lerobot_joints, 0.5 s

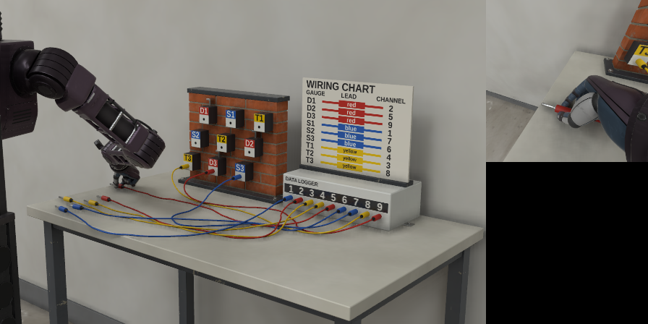R joints 43 27 -70 84 10 -47 105, 577 -19 12, 21 53 -82, 93 -37 0, 3, tips 12 27 104, 13 48 105, 5 37 58, -8 34 52, -17 33 47. Torso joints 719. Base. Camera -1294 -1157 561, 91 35 -22, 36 -93 0
{"j1.pos": 43.1, "j2.pos": 26.7, "j3.pos": -70.0, "j4.pos": 84.3, "j5.pos": 10.4, "j6.pos": -46.7, "j7.pos": 105.0, "grip.pos": 4, "thumb_x.pos": 12.0, "thumb_y.pos": 27.0, "thumb_z.pos": 103.8, "index_x.pos": 13.4, "index_y.pos": 48.2, "index_z.pos": 105.0, "middle_x.pos": 5.3, "middle_y.pos": 37.3, "middle_z.pos": 58.0, "ring_x.pos": -8.2, "ring_y.pos": 34.0, "ring_z.pos": 52.0, "little_x.pos": -17.3, "little_y.pos": 32.7, "little_z.pos": 47.1, "t1.pos": 718.9, "forward.pos": 0.0, "left.pos": 0.0, "turn_left.pos": 0.0}

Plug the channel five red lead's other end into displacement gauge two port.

{"j1.pos": 43.9, "j2.pos": 26.9, "j3.pos": -71.3, "j4.pos": 84.2, "j5.pos": 10.5, "j6.pos": -46.5, "j7.pos": 106.1, "grip.pos": 0, "thumb_x.pos": 13.4, "thumb_y.pos": 39.8, "thumb_z.pos": 99.4, "index_x.pos": 15.2, "index_y.pos": 36.8, "index_z.pos": 100.5, "middle_x.pos": 5.4, "middle_y.pos": 37.4, "middle_z.pos": 53.6, "ring_x.pos": -8.2, "ring_y.pos": 33.9, "ring_z.pos": 48.7, "little_x.pos": -17.6, "little_y.pos": 33.8, "little_z.pos": 43.5, "t1.pos": 726.5, "forward.pos": 0.0, "left.pos": 0.0, "turn_left.pos": 0.0}
